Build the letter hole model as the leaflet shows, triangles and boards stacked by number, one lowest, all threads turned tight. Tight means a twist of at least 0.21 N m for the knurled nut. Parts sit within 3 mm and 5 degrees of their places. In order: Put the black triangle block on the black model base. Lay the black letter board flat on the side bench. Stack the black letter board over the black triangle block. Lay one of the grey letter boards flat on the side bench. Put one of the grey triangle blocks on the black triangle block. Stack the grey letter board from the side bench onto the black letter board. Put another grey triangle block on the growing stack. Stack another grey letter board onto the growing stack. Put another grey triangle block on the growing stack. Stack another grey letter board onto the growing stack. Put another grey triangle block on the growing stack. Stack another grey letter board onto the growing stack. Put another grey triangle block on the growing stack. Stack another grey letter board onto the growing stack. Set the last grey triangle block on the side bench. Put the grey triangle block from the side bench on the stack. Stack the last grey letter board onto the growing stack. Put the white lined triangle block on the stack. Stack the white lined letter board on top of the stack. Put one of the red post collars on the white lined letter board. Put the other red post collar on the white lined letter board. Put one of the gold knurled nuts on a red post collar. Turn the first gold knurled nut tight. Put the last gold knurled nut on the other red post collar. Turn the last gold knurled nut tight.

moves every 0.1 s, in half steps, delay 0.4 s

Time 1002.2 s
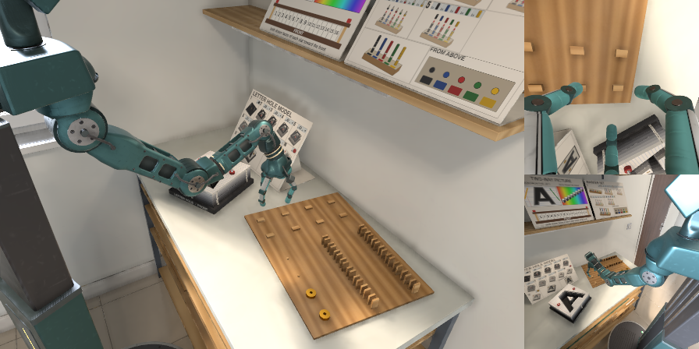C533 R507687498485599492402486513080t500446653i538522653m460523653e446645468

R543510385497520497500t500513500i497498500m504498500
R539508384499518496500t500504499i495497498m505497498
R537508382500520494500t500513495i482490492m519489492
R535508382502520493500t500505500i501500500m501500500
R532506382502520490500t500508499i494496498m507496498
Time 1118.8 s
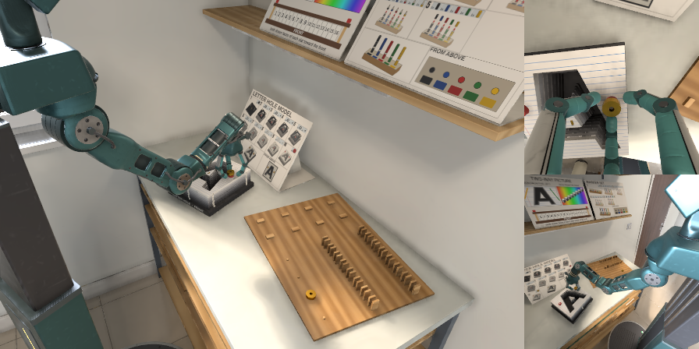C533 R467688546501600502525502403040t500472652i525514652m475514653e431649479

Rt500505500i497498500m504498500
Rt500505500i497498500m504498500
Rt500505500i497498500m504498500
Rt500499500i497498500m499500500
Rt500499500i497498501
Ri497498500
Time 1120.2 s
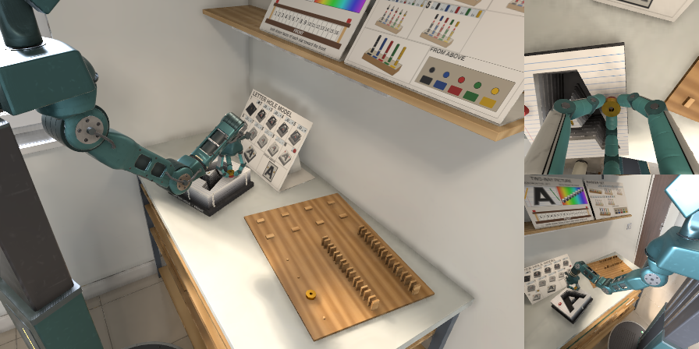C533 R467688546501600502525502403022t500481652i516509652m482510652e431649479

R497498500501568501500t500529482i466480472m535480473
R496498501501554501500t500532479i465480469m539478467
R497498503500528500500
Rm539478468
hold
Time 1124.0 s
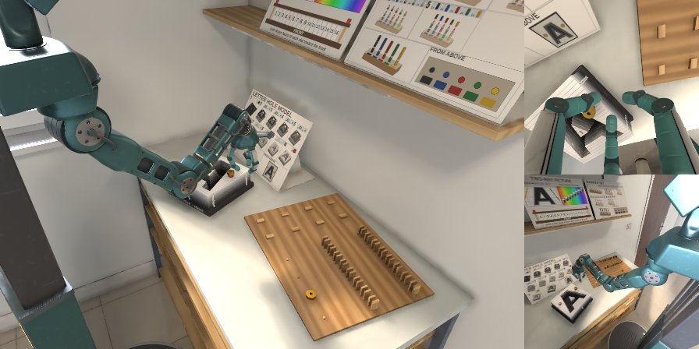C533 R485676532501600502463502407038t500472652i524514653m476514652e435649475

R497500505
hold
hold
hold
hold
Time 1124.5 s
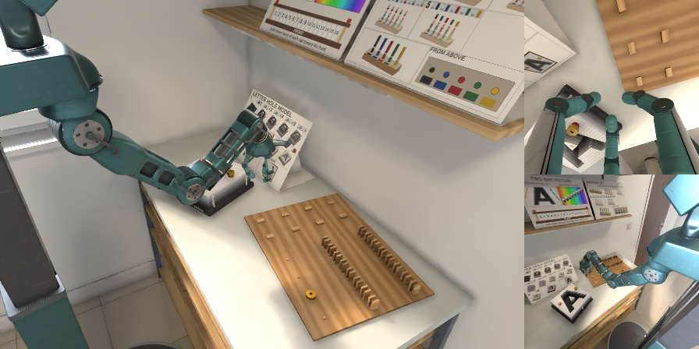C533 R495676522501600502454502411038t500472652i524514653m476514652e441649468

R500506500
R500520500e500518500
R500536500e500536500
R500548500e498546499
R500548500e498544499
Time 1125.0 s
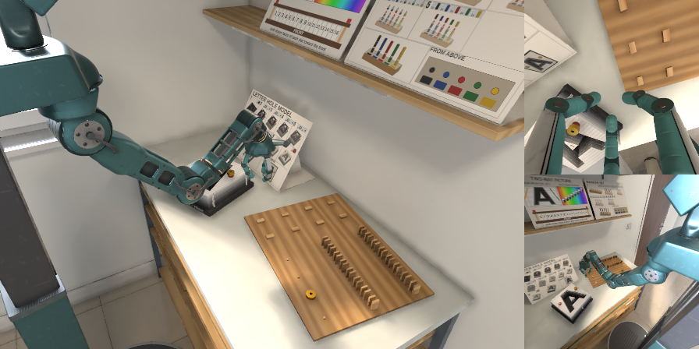C533 R495676522501600502454502411038t500472652i524514653m476514652e441649468

R500544500e498542499
R500542500e500540500
R500540500e500540500
R500536500e502540501
R500526500e505536503
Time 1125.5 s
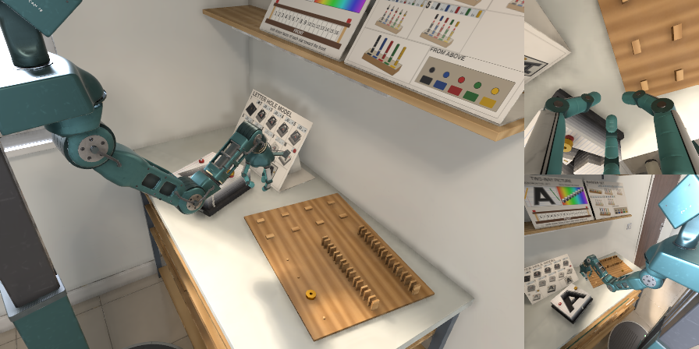C533 R495687522501600502454502411038t500472652i524514653m476514652e441658468

hold
hold
hold
hold
hold
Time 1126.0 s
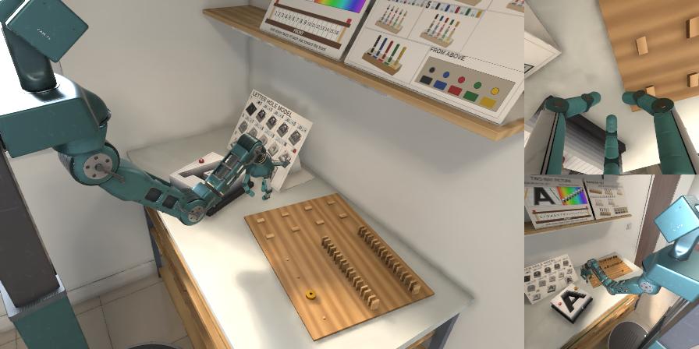C533 R495696522501600502454502411038t500472652i524514653m476514652e441669468

R513504477499502502500t500499500i501501500m499500500
R528506449497504505500
R545506417496506507500
R556506393495508508500
R556508381495508508500
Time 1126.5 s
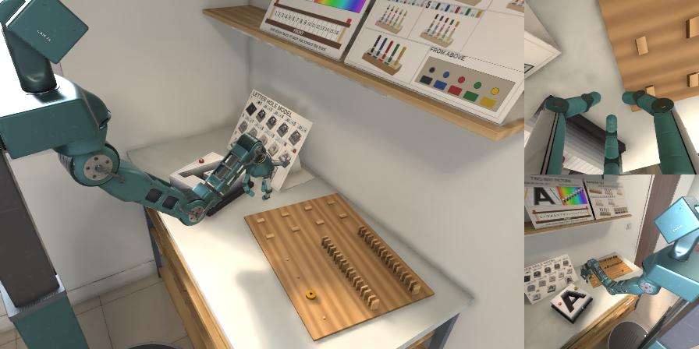C533 R495696522501600502454502411038t500472652i524514653m476514652e441669468

R554506380496508507500
R549502381497508505500
R547500378497508505500
R542498377498508503500
R541498376500508500500
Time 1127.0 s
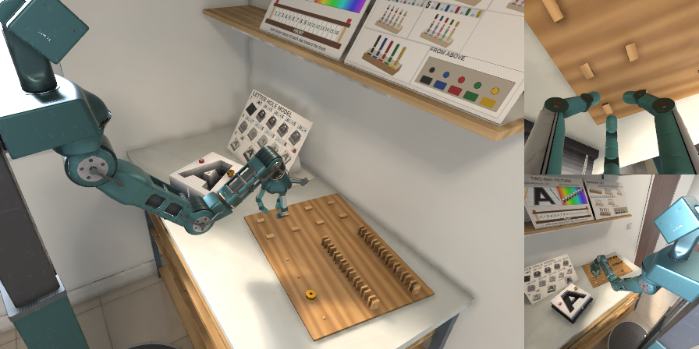C533 R508698497494600498449495414040t500472652i525514653m476514652e448669458

R539496375501510498500
R534494374502510497500
R532492375502508494500
R528490377500508493500
R523490388500508493500
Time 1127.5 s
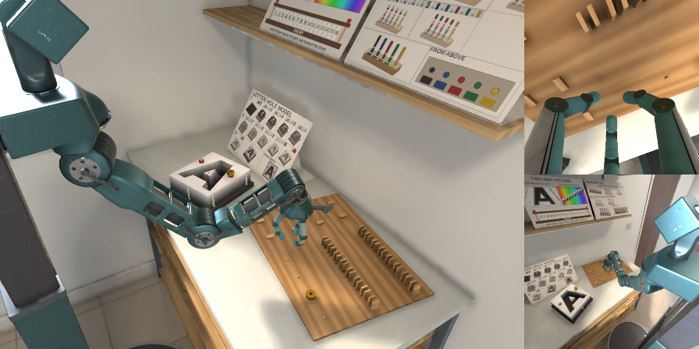C533 R520697464492600497442493419040t500472652i525514653m476514652e455667443

R516490406500506493500
R511492428500506493500
R506494451501504496500
R502498475499502497500
hold
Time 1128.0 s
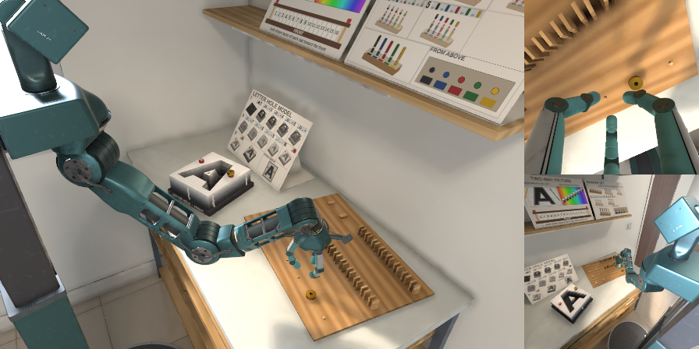C533 R528695432497600500436498423040t500472652i525514653m476514652e459665426

R500500500
hold
R500502500
R501516498
R501532496
R499540494
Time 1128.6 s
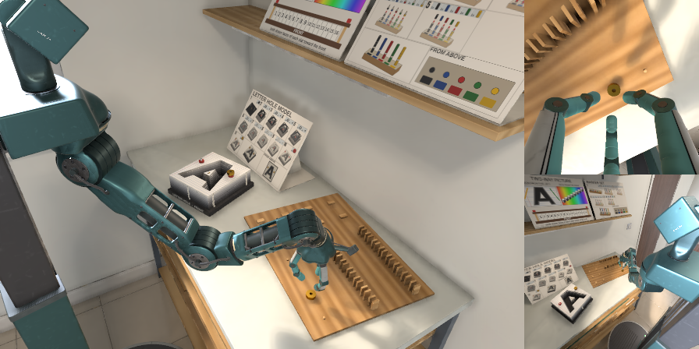C533 R530694423500600500434500425040t500472652i525514653m476514652e459664420

R499540494
R498538496
R501534498
R500530500
R499524502
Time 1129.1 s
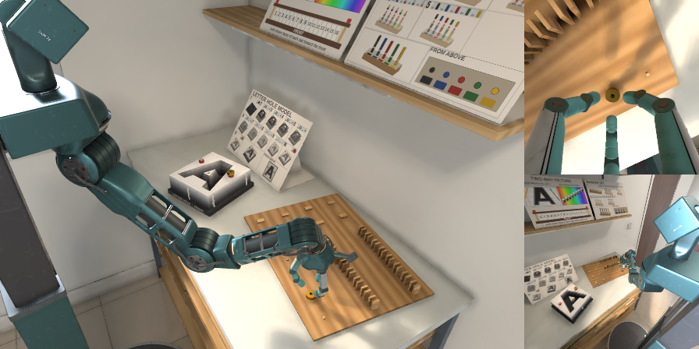C533 R530701422500600500434500425040t500472652i525514653m476514652e457665420

hold
R500502500
hold
hold
Rt500504500i496497500m504498500
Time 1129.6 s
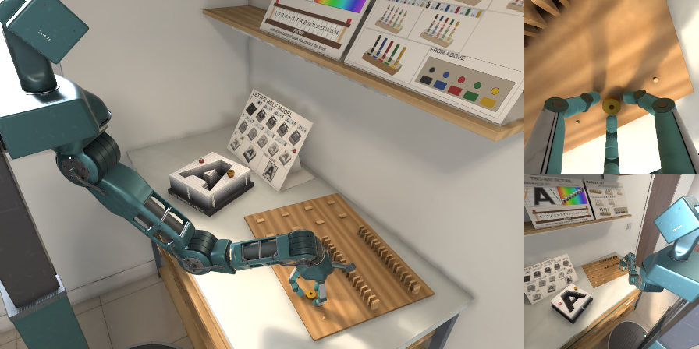C533 R530709422500600500434500425040t500472652i525514653m476514652e455668420

hold
Rt500504500i495497500m504498500
Rt500504500i495497500m504498500
Rt500504500i495497500m504498500
Rt500504500i495497499m504498500
Rt500504500i495497499m502499500
Rt500502499i496498498m504498498
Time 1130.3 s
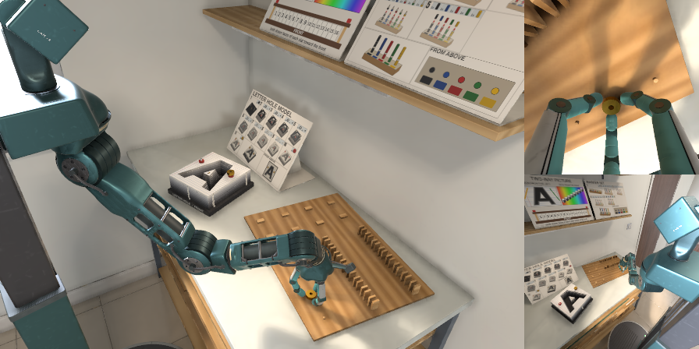C533 R530709421500600500434500425032t500476652i521512653m479512652e455668420

Rt500508496i488493494m512493494
Rt500514493i481489489m519489489
Rt500515493i480488488m520488488
hold
Rm519489489
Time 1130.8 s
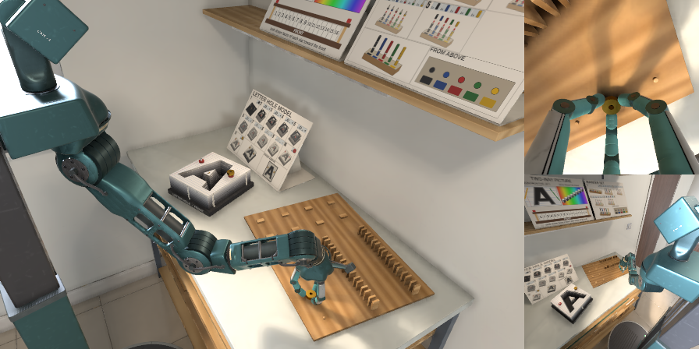C533 R529709421500600500434500425024t500480652i517510652m482510652e455668420

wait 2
R500490500
R500478500
R500456500
R500444500
R500460500
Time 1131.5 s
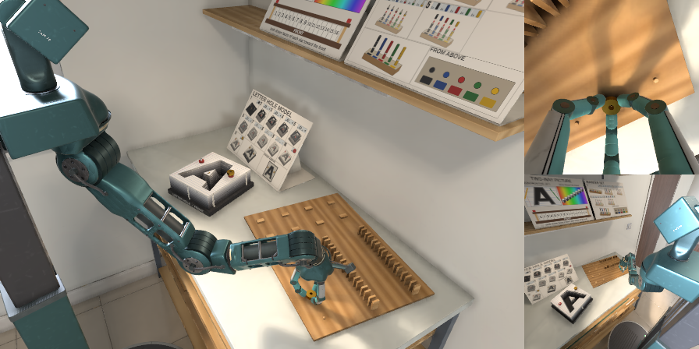C533 R529709421500600500434500425022t500481652i516509652m483510652e455668420

R500484500
hold
hold
R497502527501492506500
R493502558502482511500
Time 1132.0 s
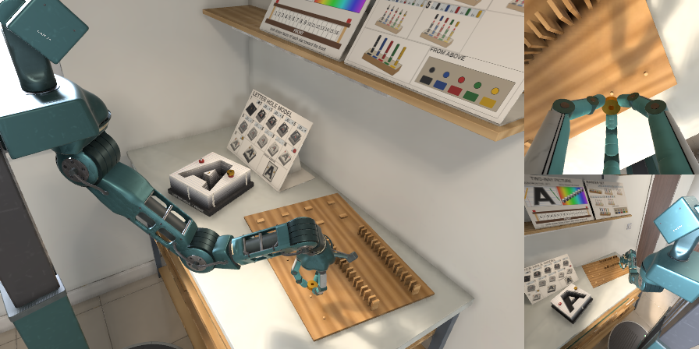C533 R530699421500600500434500425022t500481652i516509652m483510652e457665420

R486500591503472514500
R479498613503464517500
R475494622502460518500
R469492623502460518500
R466490621502460516500
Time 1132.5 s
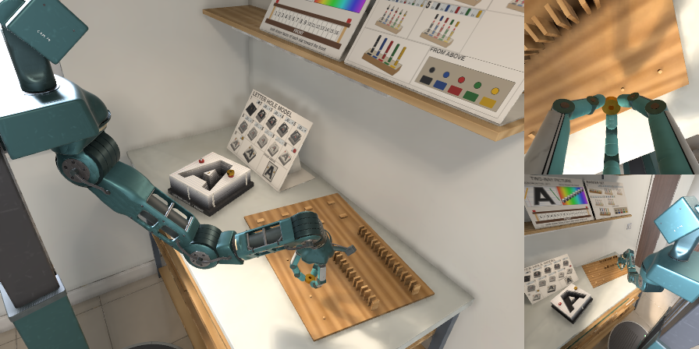C533 R528699429495600501441497419022t500481652i516509652m483510652e459664422

R463488619503460514500
R460486620504460512500
R458484619502460511500
R455482616502460508500
R453480615503460507500
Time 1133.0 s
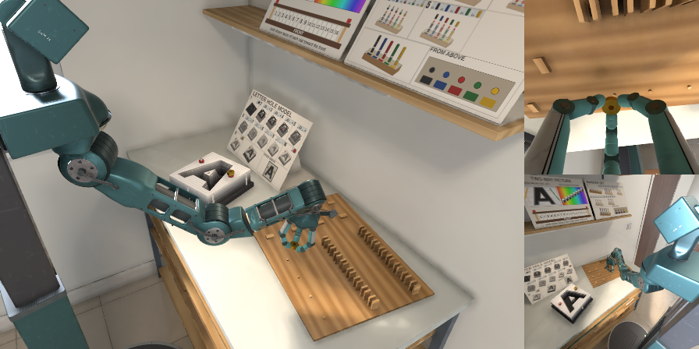C533 R518697465479598496479492403022t500481652i516509652m483510652e464658441

R449480615504460505500
R446476613505462503500
R442474610506462502500
R440474609507462500500
R437474607507462500500
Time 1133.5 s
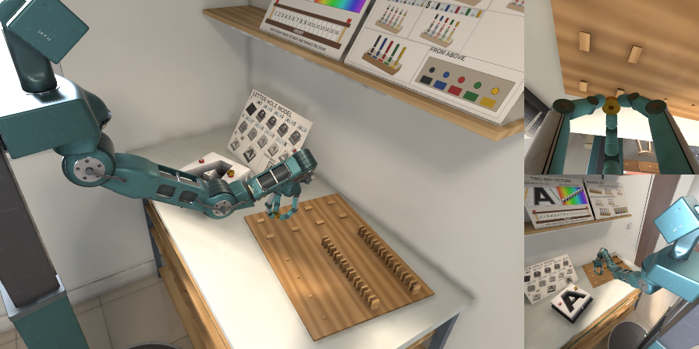C533 R507693493474596489513493401022t500481652i516509652m483510652e465652456

R435472603508462498500
R432472601509462497500
R428472599510462495500
R422472597512460493500
R416476591512458493500
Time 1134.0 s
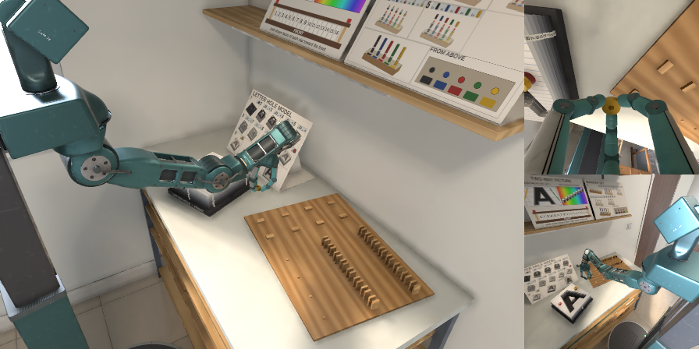C533 R491686522478596486548498412022t500481652i516509652m483510652e460644475

R411484585510456495500
R406488582510456495500
R402492577512456493500
R401494571513456492500
R409494562512462493500
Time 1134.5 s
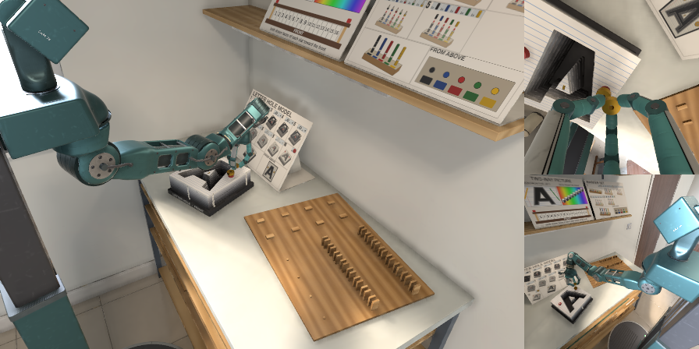C533 R470679548488599488577502436022t500481652i516509652m483510652e450636492

R421496551510468495500
R441496535509476497500
R459496523507482497500
R478498512
hold
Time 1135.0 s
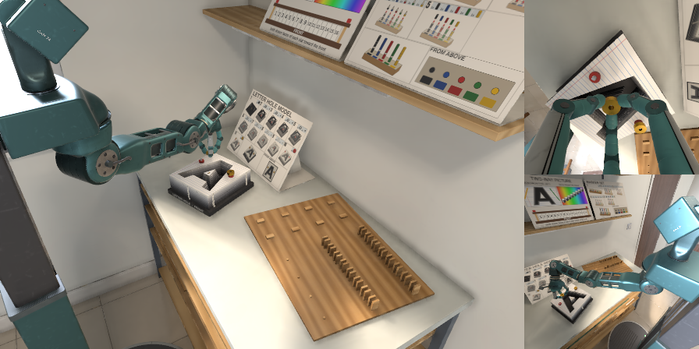C533 R442678568498600496596500473022t500481652i516509652m483510652e433629506

hold
hold
hold
R503516499
R503532499503498499500
R503536499t500515493i481489489m518489490
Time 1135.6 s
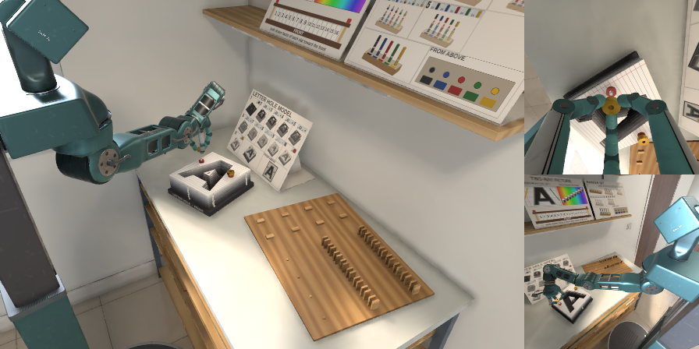C533 R436677572500600499598500481022t500481652i516509652m483510652e429628508

R501528498
R500518500
R500514500
R500510500
R500510500
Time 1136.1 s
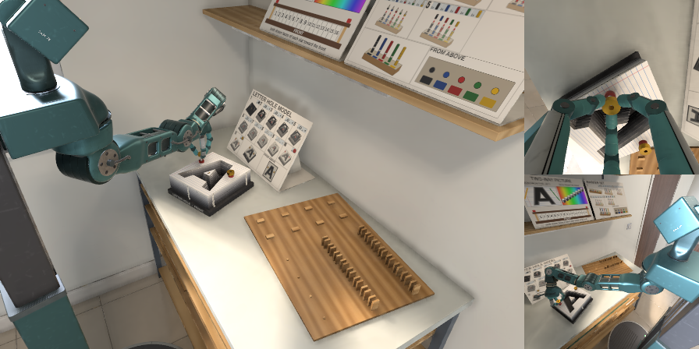C533 R437684571500600500598500482022t500481652i516509652m483510652e429631507

R500510500
hold
hold
R500506500
R500504500
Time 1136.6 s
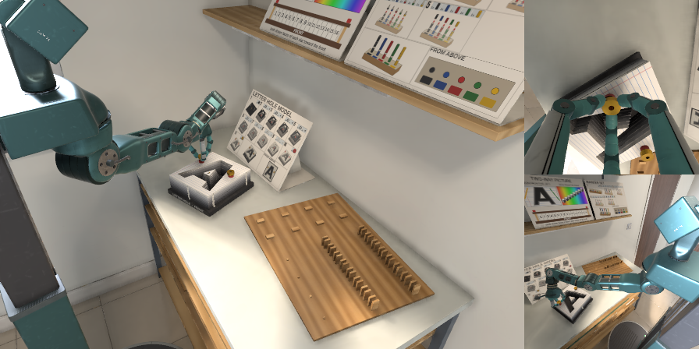C533 R437686572500600501598500482022t500481651i516509652m483510652e429630507

hold
R498504499
hold
hold
R499504497
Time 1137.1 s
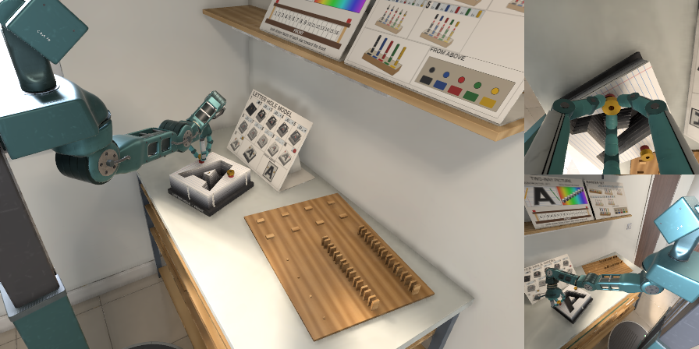C533 R437686572500600501598500482022t500481651i516509652m483510652e429630507

hold
R501504498
R503504499
hold
R502504501
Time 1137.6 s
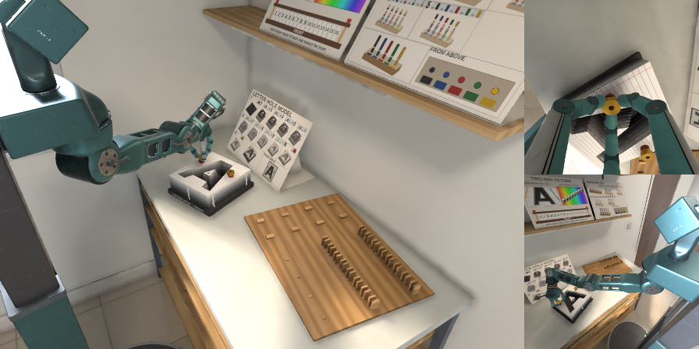C533 R437686571500600501598500482022t500481651i516509652m483510652e429631507

hold
R501504503
R498504503
R496504502
R496504499
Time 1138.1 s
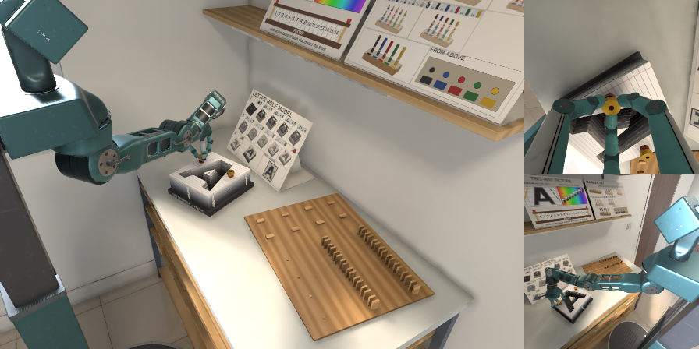C533 R437686572500600501598500482022t500481651i516509652m483510652e429630507

R495504497
R498504496
R501504496
R504498498
R507500497
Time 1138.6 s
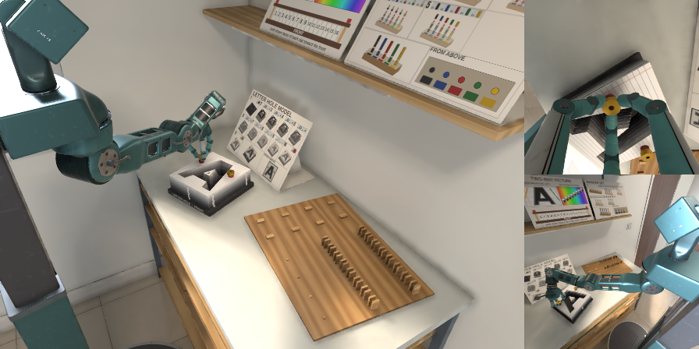C533 R437686572500600501598500482022t500481651i516509652m483510652e429631507

R507500500
hold
R504498501
R502500501
R502502501
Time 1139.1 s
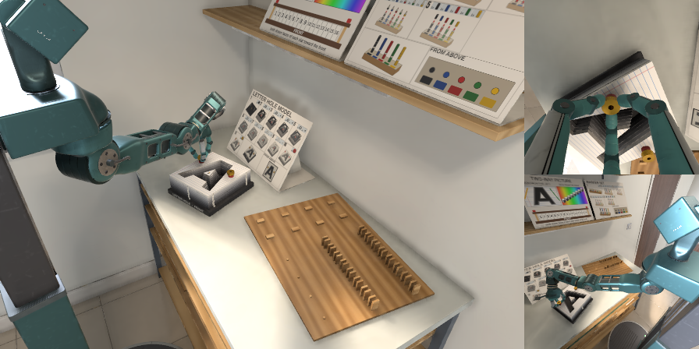C533 R437686571500600500598500482022t500480652i516509652m483510652e429632507

R502504501
hold
hold
hold
R501504498
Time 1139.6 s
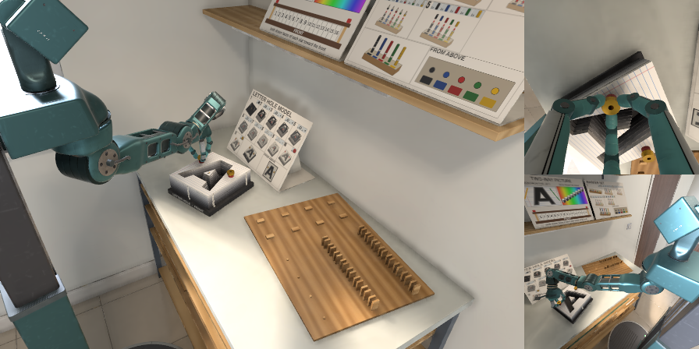C533 R437686571500600500598500482022t500480652i516509652m483510652e429631507

hold
hold
R501504498497528501500
R501504498497556501500
R501504498500574500500t500516492m518488490
R501504498500582500500m518488490
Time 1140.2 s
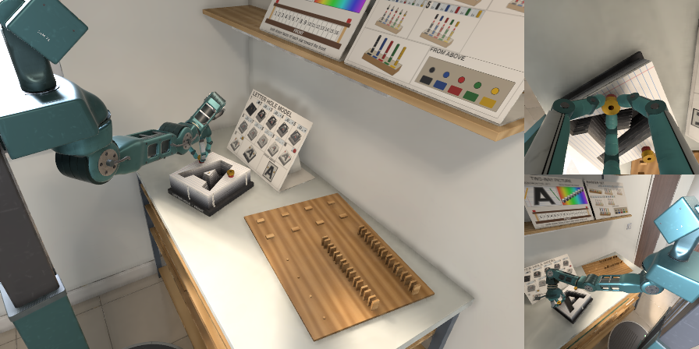C533 R436686571500600501598500482022t500480652i516509652m483510652e429632507

R500504500500586500500m518488490
R500504500500588500500m518488490
R500504500500588500500m518488490
R500504500500586500500m518488490
R500504500500578500500i482490490m518488490
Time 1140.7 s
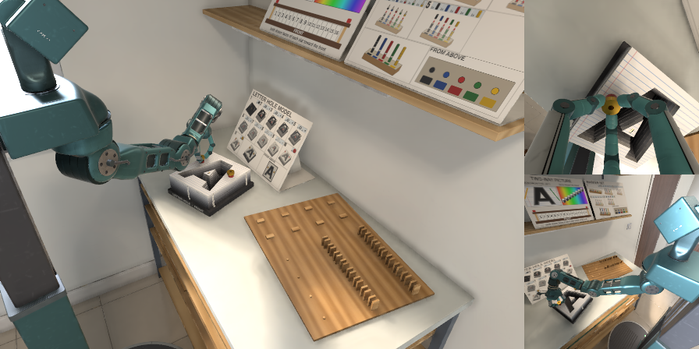C533 R437686571500600500578500437022t500481652i516509652m483510652e426646501

R500504500501566498500m518488490
R500502500501540498500m518488490
R502502501500516500500m518488490
Rm518488490
Rm518488490
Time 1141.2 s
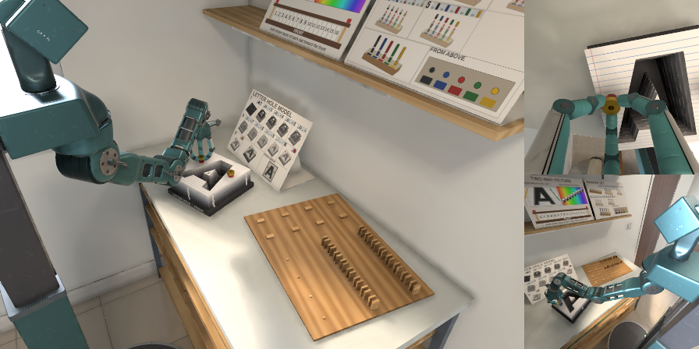C533 R436686571500600500506500400022t500481651i516509652m483510652e419657496

Rm518488490
R500498500m518488489
R500494500m518488489
R502494501m518488490
Rm518488490
R500494500m518488489
Rm518488489
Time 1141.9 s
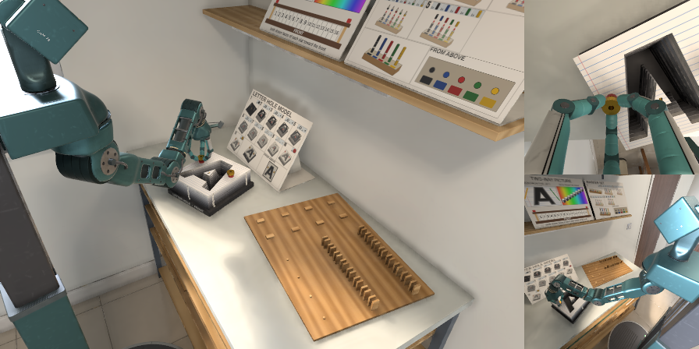C533 R436686571500600500494500400022t500481651i516509652m483510652e418657496

Rt500512494i486492492m514490492
Rt500504498i495497498m505497498
Rt500499500i501500500m499500500
Rt500499500
Rt500498500i501501500m499501500
Rt500498500i501501499m499501499
Rt500494500i506503499m495503499
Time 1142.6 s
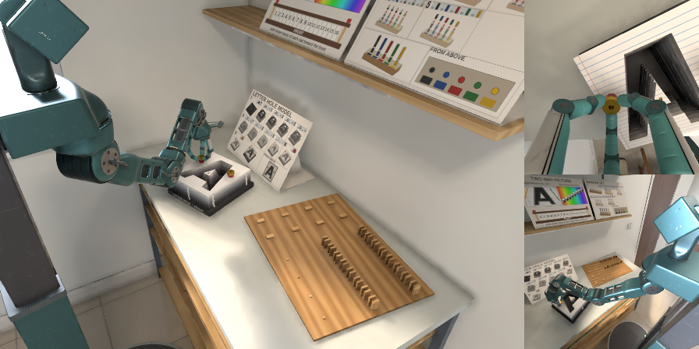C533 R436686571500600500494500400023t500480652i517510652m482510652e418657497

hold
Ri505503500m496502500
Rt500498501
hold
R500506500
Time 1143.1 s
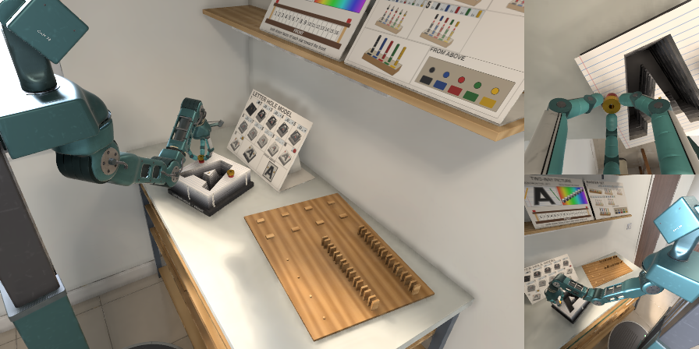C533 R437685571500600500494500400033t500475652i521512652m478513652e418657497

R500510500500496500500
R500508500500472500500
R500502500500446500500i500500501
R501500498500426500500
R501500498500416500500
R502498501500412500500
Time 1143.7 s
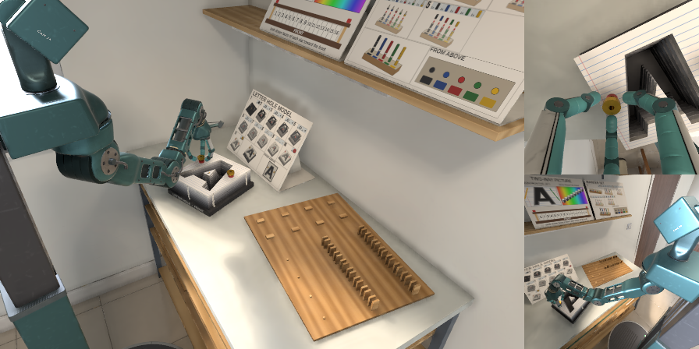C533 R436687571500600500498500400039t500472653i524514652m476514652e419657496

R502498501500412500500
R502500501500412500500
R500500500502414501500
R500498500502420501500
R502498501500434500500
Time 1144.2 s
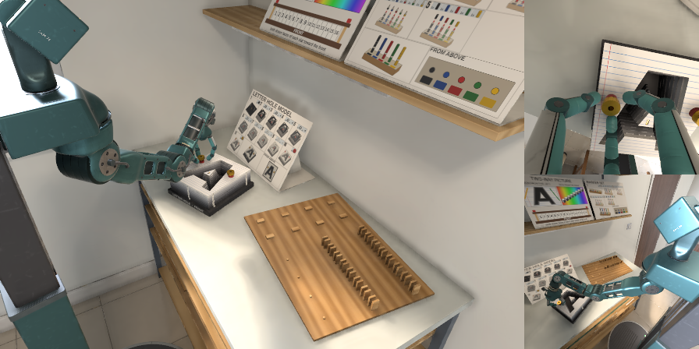C533 R436687571500600500558499418040t500472653i524514653m476514652e424651499

R500498500500460500500
R498500499
hold
hold
Rt500506500i495497500m503498501
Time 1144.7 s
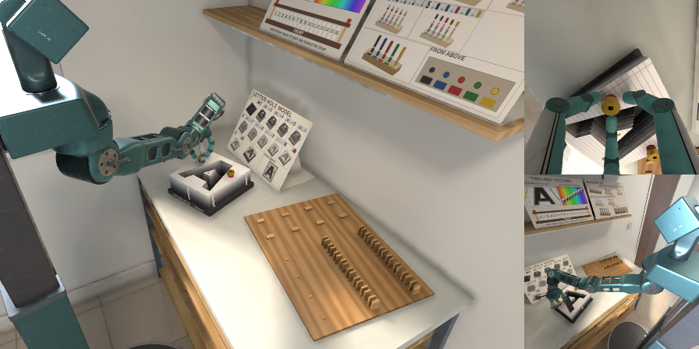C533 R437686571500600500599500483040t500472653i524514653m476514652e429631507

hold
Rt500506499i495497499m504498500
Rt500506500i495497500m505497500
R500500500t500505500i495497500m505497500
Rt500499500m505497500
Ri500500499m505497499
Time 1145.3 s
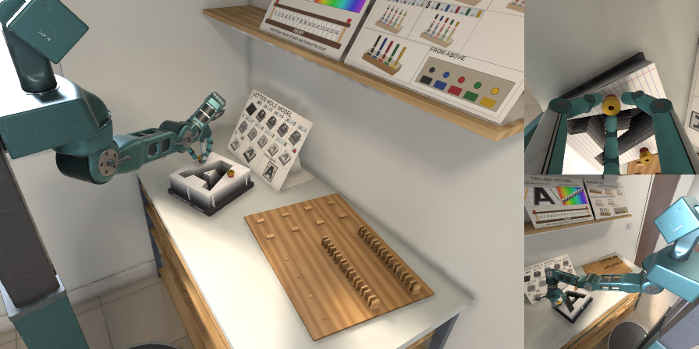C533 R436687571500600500599500485031t500477653i520512653m478513653e429631507

Rt500515493i483490490m516491491
Rt500528486i469482478m530483479
Rt500529484i467481475m532482475
R502500501500514500500t500525487i470483479m529483479
R502498501500540500500
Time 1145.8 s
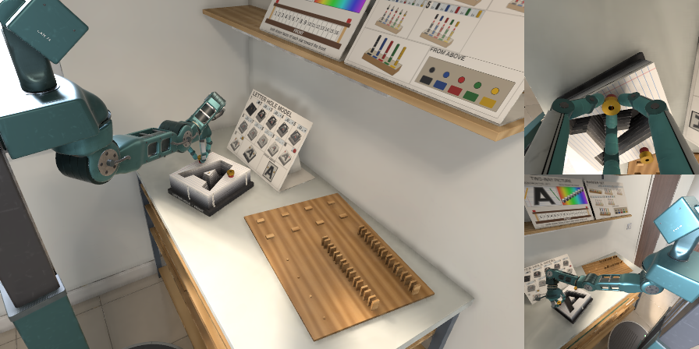C533 R437687571500600500599500485025t500478653i517510653m483510653e429631507

R500498500500564500500
R500500500500580500500t500528484i467481475m532482475
R500500500500586500500t500525486i470483479m529484479
R500498500500588500500
R500498500500588500500i470484479
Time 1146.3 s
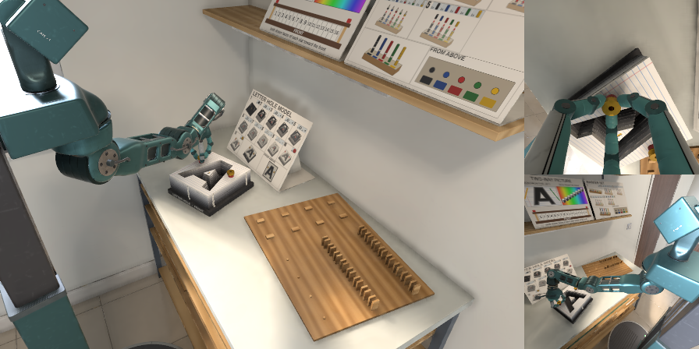C533 R436687571500600500594500466021t500481652i516509652m484509652e428636505

R500498500500588500500t500527485i468483477m531483477
R500498500501584498500t500525486i470484479m529484479
R500498500501576498500t500527485i468483477m531483477
R502498501500554500500t500525486i470484479m529484479
R502498501500526500500i470484479m529484479
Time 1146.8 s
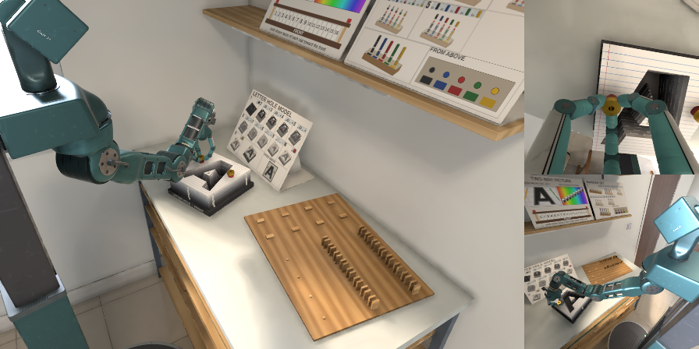C533 R436687571500600500541500409021t500481652i516509652m484509652e423652498

Rt500528484i467482475m533482475
Rt500531481i463480471m536480471
Rt500533478i461479466m539479466
Rt500518491i477488486m522488486
Rt500499500i500500501m500500501
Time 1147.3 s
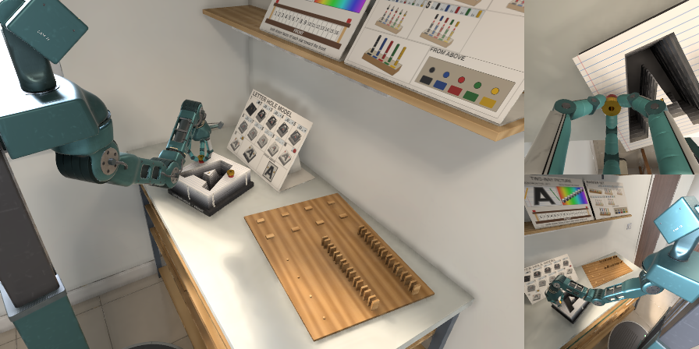C533 R436687571500600500494500400021t500481652i516509652m484509652e418657496

Ri501500500m499500500
Rt500498500i501501500m499501500
Rt500498500i501501499m499500499
Rt500498500i502501499m499501499
Rt500493500i506504500m494503499
Rm494504499
Rm495503500
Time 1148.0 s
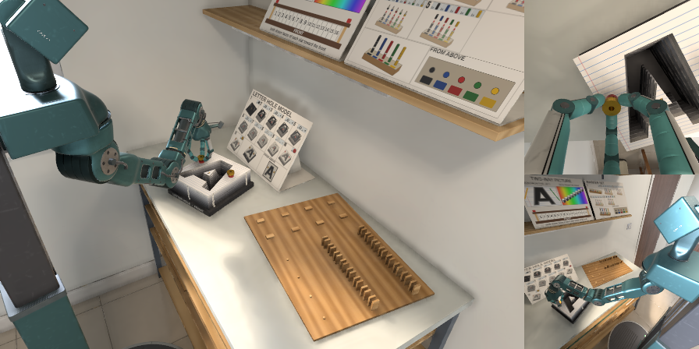C533 R437687571500600500494500400026t500479652i518510653m481511653e418657496

Rm499501500
hold
hold
R501502498500486500500
R501502498500460500500
